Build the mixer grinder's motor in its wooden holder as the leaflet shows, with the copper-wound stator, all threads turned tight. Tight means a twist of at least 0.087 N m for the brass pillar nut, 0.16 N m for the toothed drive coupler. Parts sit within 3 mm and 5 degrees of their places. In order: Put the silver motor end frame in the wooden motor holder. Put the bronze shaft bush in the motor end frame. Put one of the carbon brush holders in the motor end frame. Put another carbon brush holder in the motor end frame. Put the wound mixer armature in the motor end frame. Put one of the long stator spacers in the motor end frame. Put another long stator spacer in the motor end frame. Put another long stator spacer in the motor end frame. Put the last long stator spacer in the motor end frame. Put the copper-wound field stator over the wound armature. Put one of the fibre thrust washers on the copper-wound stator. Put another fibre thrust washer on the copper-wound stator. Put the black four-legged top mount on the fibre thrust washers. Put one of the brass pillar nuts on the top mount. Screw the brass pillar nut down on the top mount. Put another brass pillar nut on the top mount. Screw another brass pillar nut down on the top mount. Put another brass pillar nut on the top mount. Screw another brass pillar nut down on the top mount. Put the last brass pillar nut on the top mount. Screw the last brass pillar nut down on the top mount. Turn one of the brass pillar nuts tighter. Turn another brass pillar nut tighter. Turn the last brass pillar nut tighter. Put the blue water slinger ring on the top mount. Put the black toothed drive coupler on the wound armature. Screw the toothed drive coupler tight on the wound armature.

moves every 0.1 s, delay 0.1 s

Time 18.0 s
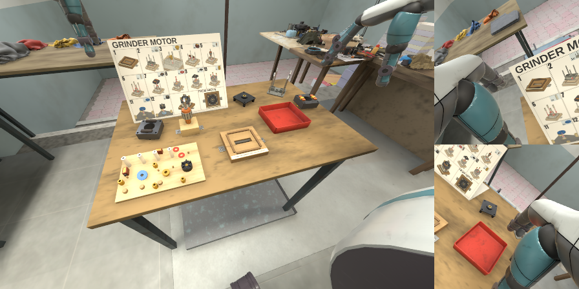C548 R588540348500600500453500588119t521486652i530630654m506630655e664567278 L408532373500600500546500411119t522514652i530370654m506370654e367528259 E472548

hold
R499500500 L499500500
R498500501 L498500500 B499499499
R496500502 L495500500 B498498499
R495500502 L494499500 B497497499
R493500503500499500500 L493499500500499500500 B496497498
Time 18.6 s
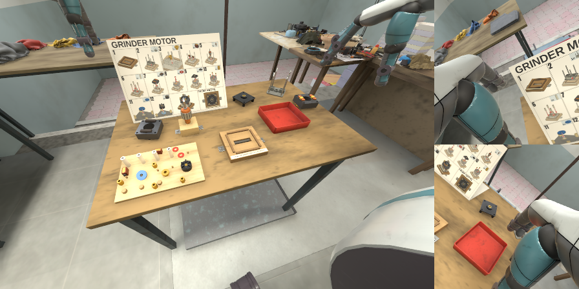C548 R587540348500600500453500588119t521486652i530630654m506630655e664566279 L406532373500600500546500411119t522514652i530370654m506370654e367528259 E472548

R491500503 L491500500 B495496497
R489500504 L489500500 B494495496
R488500505 L487500500 B494494496
R487500506500499500500 L486500500500499500500 B493494496
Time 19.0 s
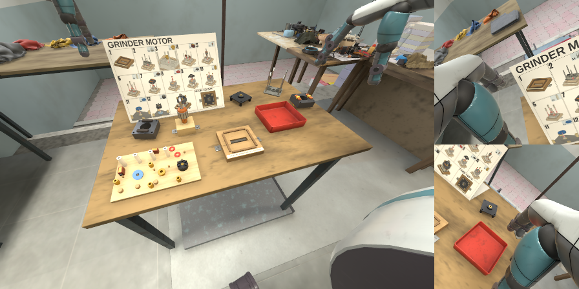C548 R583540350500600500452500588119t521486652i530630654m506630655e664562281 L402532373500600500547500412119t522514652i530370654m506370654e367529257 E472548

R485500506 L484500500 B492493496
R483500506500499500500 L482500499500499500500 B491492495
R482500506501499501500 L481500499500499500500 B491491494
R481500507501499501500 L480500499 B490491494
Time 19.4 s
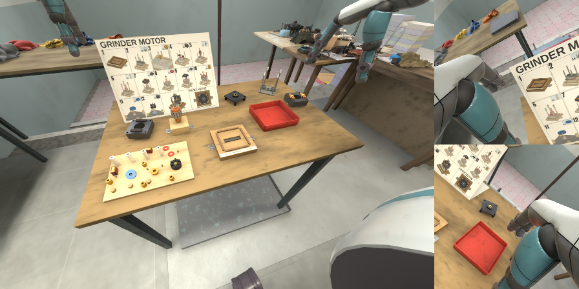C548 R576540352500600499451501587119t521486652i530630654m506630655e664557284 L395532373500600500548500412119t522514652i530370654m506370654e365529255 E472548

R480500508 L479500500500498500500e495498492 B489491494
R478500508500498500500 L478500500 B488490494
R477499507 L477500499501498501500 B488489493
R477500507 L476501498 B488489493
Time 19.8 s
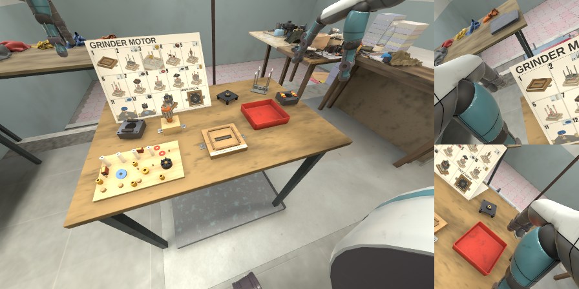C548 R567541356500600500449500586119t521486652i530630654m506630655e663549288 L386532373500600500550500413119t522514652i530370654m506370654e364529253 E472548

R477500508500499501500 L475500499500499500500 B488489493
R475501508500498500500 L474500499500499500500 B487489493
R475500508501498500500 L474500499500498500500 B487489492
R475500508501498501500 L475500498 B487488492
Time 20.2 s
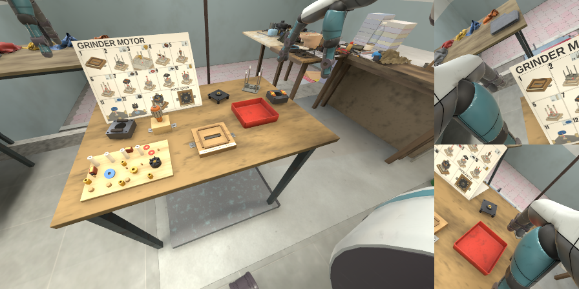C548 R557541359500600499448501585119t521486652i530630654m506630655e661540293 L375532372500600500551500414119t522514652i530370654m506370654e362530250 E472548

R475500508 L474500498500498500500e495497491 B487488492
R475500508500499501500 L474501498 B487488493
R475500507500498500500 L474499498500498500500 B487489493
R475499507 L475499498 B487489493
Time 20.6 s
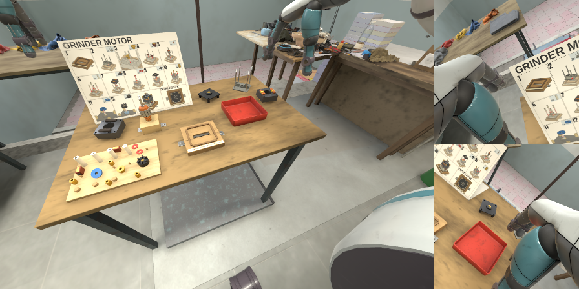C548 R546540362500600499446500584119t521486652i530630654m506630655e657530299 L364532372500600499553499415119t522514652i530370654m506370654e360528247 E472548

R475500507501499500500 L475500497501498501500 B488489493
R476500507501499501500 L476500497 B488489493
R477500507500498501500 L476500498500499500500 B488489493
R478500506 L478500498500499500500 B488490493
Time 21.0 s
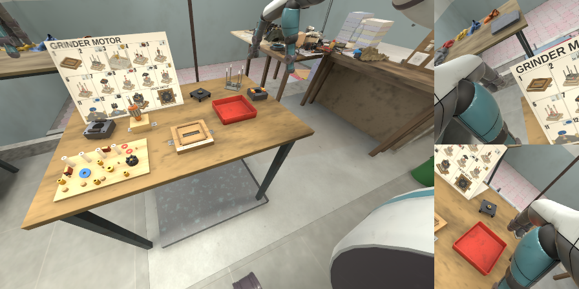C548 R535540365500600500444500583119t521486652i530630654m506630655e653520304 L354532371500600500555500417119t522514652i530370654m506370654e359529246 E472548

R479500505 L479500498 B489491494
R480500505501499500500 L480500498500499500500 B490491494
R480500505501498500500 L480501498500498500500 B491491494
R483501505e489490510 L483501498e498496496 B491492495
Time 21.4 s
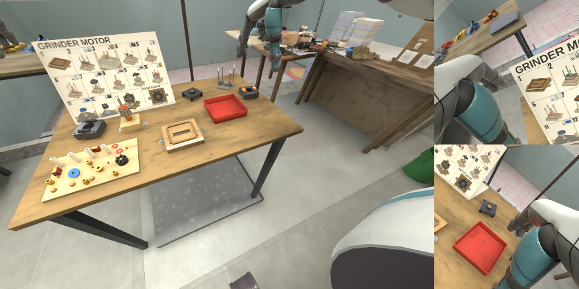C548 R527540367500600500442500582119t521486652i530630654m506630655e647512309 L345532370500600500557499418119t522514652i530370654m506370654e359529245 E472548

R485500505 L484500498500499501500 B491493495
R485500503500499501500 L485499498 B492493496
R486499502 L487500498500499500500 B493494496
R488500503 L488501499 B495495497
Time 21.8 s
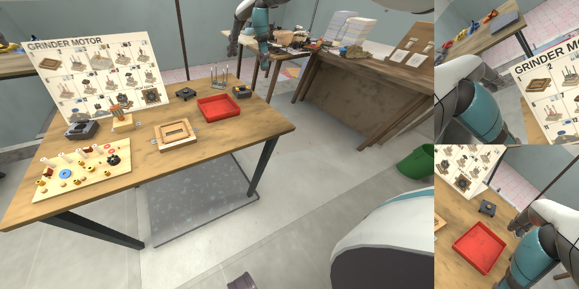C548 R520541369499600500441500581119t521486652i530630654m506630655e643509313 L338532369500600500558500418119t522514652i530370654m506370654e358528244 E472548

R490500503 L490501499 B496496497
R492501502 L491501499 B496496498
R494500501500499500500 L494500499501499500500 B496497498
R497499501 L497499499
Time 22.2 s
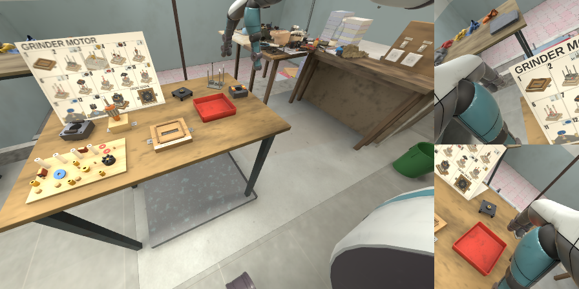C548 R516541370500600500441500581119t521486652i530630654m506630655e640506314 L334532369500600499558500419119t522514652i530370654m506370654e358527243 E472548

R498499501 L498499499 B499499499
hold
hold
hold
